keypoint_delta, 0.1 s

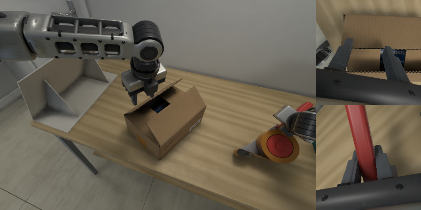R 466 453 318, 46 70 55, 62 18 -76, 22. L -48 350 342, -12 97 21, 83 -1 55, 51. Base. Head 0 49. Camera 561, 0 75 66, 100 0 0

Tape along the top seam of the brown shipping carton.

R489471519516454523491451560 L503501496544497520467500495 B500500500
